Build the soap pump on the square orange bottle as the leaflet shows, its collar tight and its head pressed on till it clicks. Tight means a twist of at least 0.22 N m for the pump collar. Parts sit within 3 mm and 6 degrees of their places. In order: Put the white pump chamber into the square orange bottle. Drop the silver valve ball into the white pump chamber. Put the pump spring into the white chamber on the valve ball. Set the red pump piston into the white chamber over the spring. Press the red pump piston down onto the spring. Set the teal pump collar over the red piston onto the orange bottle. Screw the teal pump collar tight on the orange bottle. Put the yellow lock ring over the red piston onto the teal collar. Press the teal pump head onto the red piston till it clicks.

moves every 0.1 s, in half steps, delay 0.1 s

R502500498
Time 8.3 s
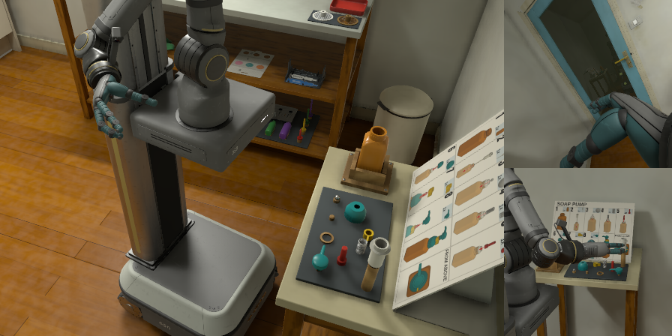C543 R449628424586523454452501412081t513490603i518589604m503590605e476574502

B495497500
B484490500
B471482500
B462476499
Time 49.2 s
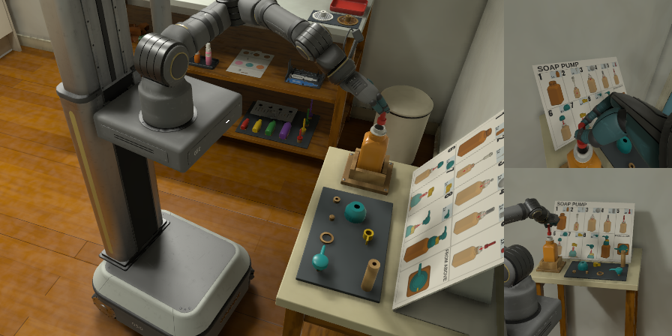C543 R577649466567571521530500405003t514527605i514547606m505538553e492626544

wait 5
R499502496502500502500
R499504496504500501500
R499506496505500503500
R497506496505500503500
R497510496
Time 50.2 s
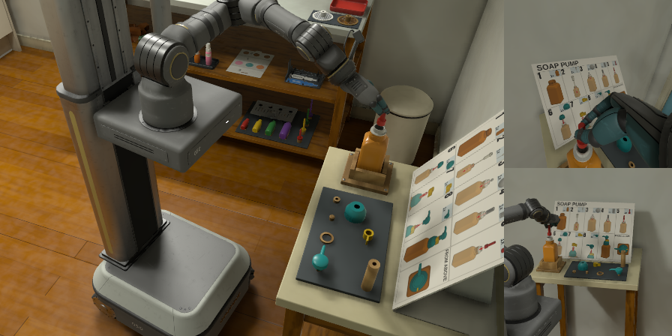C543 R577650466566572522530502405003t514527605i514547606m505538553e492626544

R499514496
R500518498
R500518498
R500514498
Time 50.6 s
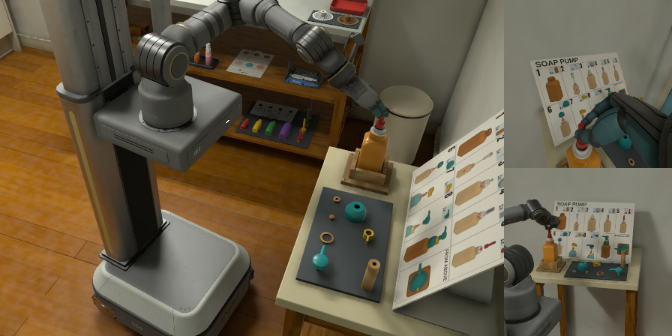C543 R577652466565572523530503405003t514527605i514547606m505538553e492626544

hold
hold
hold
hold
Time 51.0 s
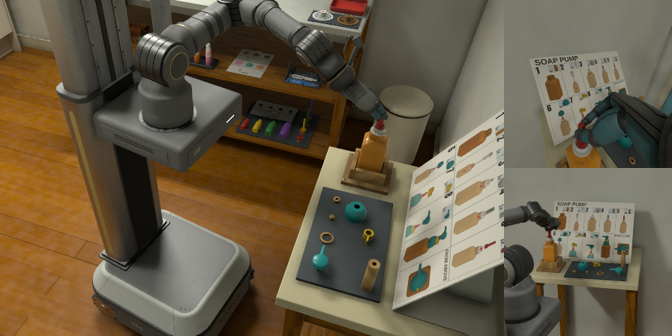C543 R577654466565572523530503405003t514527605i514547606m505538553e492627544

Rt500505499i500495499
R500502498502498500500t499500500i500499500
Rt500499500i500501500
R500500498500500502500t500498500i500501500
R500494498499500504500t500498500i500502500
R500488498497500506500t500497500i500503500
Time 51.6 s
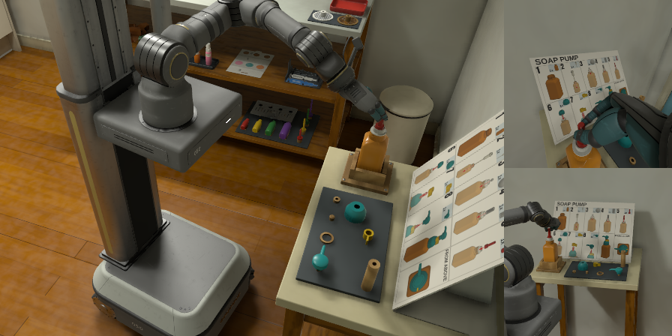C543 R577654466565572523531503405006t514525605i514549606m505538553e493626544

R500484500495500511500t500493499i500510499m500499503
R502484500494500515500t499496499i499509499m500500504
R502482502494500517500i499506499m500499505
R502484502495500519500t499501500m500500504
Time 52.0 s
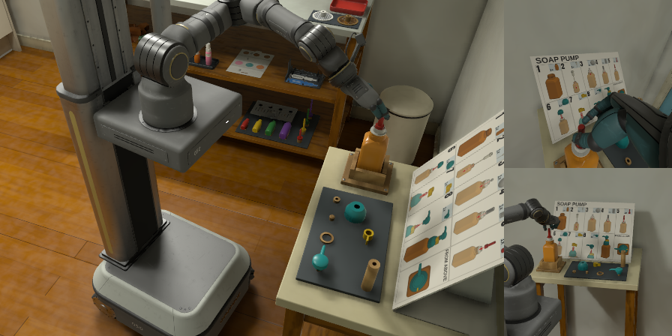C543 R577652466560577521531503405015t513520604i513557605m505538556e493625543

R501484504495500519500m500500502
R501484504493500519500m500500502
R501486504493500519500m500500502
R501488504493500519500
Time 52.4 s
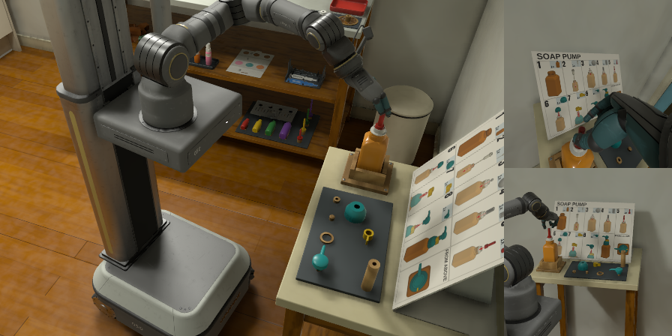C543 R577649467552584519530502405014t513521604i513558605m505537560e494625542

R499488506493500519500m500500502
R499490506493500519500
R499490508493500519500e511510492
R499492510493500519500m500500501
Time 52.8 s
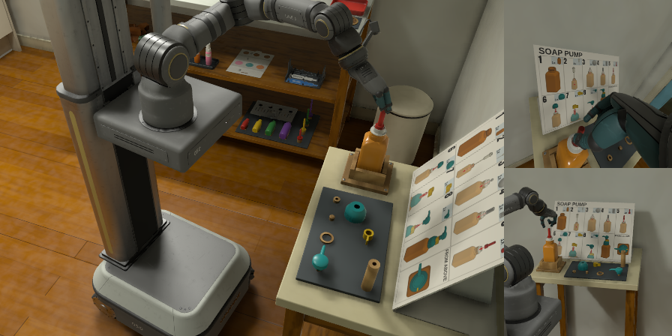C543 R577648468542590515530501405014t513521604i513558605m505537562e495625541

R499494510493500519500
R499494510493500519500
R499498510495500519500
R499502510494500517500
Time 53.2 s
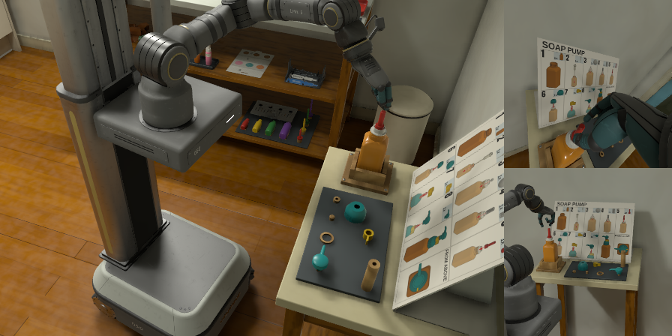C543 R576647470532594511530501405014t513521604i513558605m505537562e496627540

hold
R498502502
hold
hold
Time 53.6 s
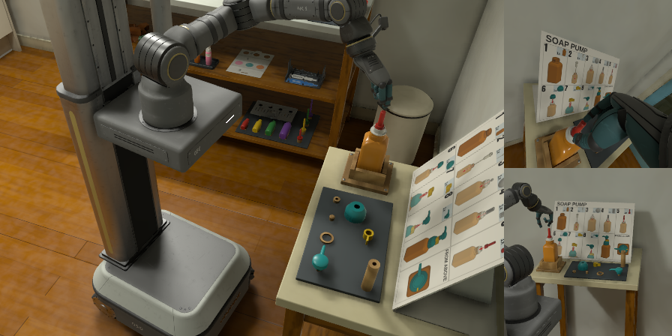C543 R576648471526596509530500405014t513521604i513558605m505537562e497627540

hold
R500506498
R500514500
R500520500
R500522500
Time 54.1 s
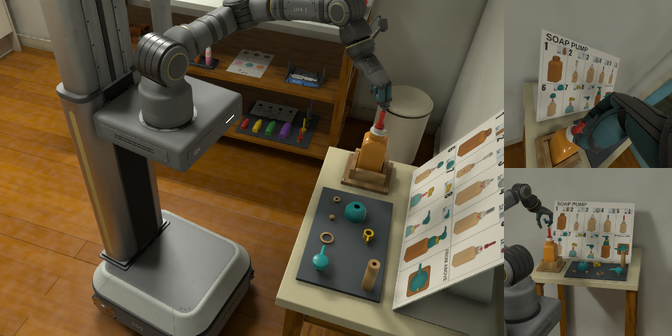C543 R576649471526596508530500405014t513521604i513558605m505537562e496628540

R500522498
R500524498
hold
hold
